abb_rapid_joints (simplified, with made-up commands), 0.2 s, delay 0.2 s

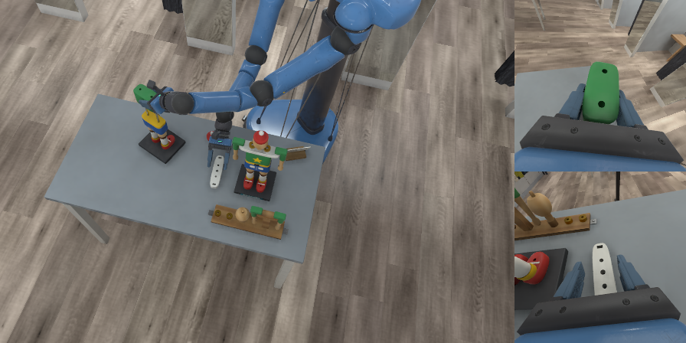R joints -33 26 63 22 -36 153, 631 196 56, 55 62 -56, 74 -67 0, 60. L joints -8 60 55 47 -83 127, 776 -44 361, 30 -78 -56, -93 -36 1, 54. Torso joints 593. Base. Camera 1001 926 1637, -28 -35 -89, -84 55 5
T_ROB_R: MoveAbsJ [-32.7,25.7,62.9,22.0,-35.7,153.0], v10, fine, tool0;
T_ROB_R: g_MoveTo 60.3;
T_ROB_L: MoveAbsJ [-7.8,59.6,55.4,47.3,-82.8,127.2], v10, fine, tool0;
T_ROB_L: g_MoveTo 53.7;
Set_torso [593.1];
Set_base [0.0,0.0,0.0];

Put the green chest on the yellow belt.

T_ROB_R: MoveAbsJ [-32.7,25.7,63.0,22.0,-35.7,153.0], v10, fine, tool0;
T_ROB_L: MoveAbsJ [-7.8,58.9,55.1,47.5,-82.1,126.4], v30, fine, tool0;
T_ROB_L: g_MoveTo 43.7;
Set_base [0.1,-0.2,0.0];
